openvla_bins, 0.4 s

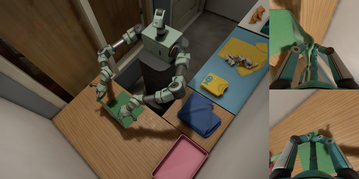R -299 71 1358, -37 79 48, 18 -45 88, 2, tips 0 -9 147, -3 6 143, -10 1 149. L -118 215 1252, -53 57 63, -12 68 -72, 0, tips 0 4 148, 10 -7 148, -6 -3 147. Base. Camera 2204, -16 -45 -88

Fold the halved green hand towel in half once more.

132 125 131 128 128 128 69 128 128 128 128 128 128 128 128 128 132 127 132 128 128 128 77 128 128 128 128 128 128 128 128 128 128 128 128
